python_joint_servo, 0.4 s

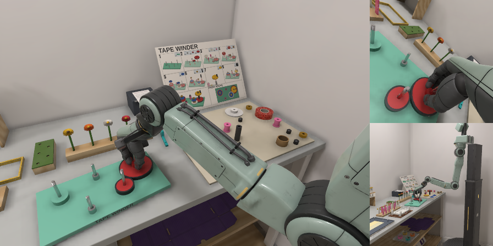R joints -38 2 108 -5 -73 9, 477 315 45, 0 0 -100, 87 49 0, 17, tips 21 40 148, 30 75 150, 8 77 150, -13 51 68. Torso joints 737. Base. Camera -12 271 483, 82 -18 -54, -21 -98 0
arm.servo_j([-0.669, 0.027, 1.884, -0.095, -1.273, 0.150])
arm.gripper.move(0.017)
arm.move_thumb(0.021, 0.040, 0.148)
arm.move_index(0.030, 0.075, 0.150)
arm.move_middle(0.008, 0.077, 0.150)
arm.move_ring(-0.013, 0.051, 0.068)
torso.move(0.737)
base.move(0.000, 0.000, 0.000)

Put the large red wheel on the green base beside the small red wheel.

arm.servo_j([-0.669, 0.026, 1.885, -0.096, -1.272, 0.151])
arm.gripper.move(0.032)
arm.move_thumb(0.020, 0.031, 0.148)
arm.move_index(0.030, 0.083, 0.150)
arm.move_middle(0.008, 0.083, 0.150)
arm.move_ring(-0.013, 0.049, 0.075)
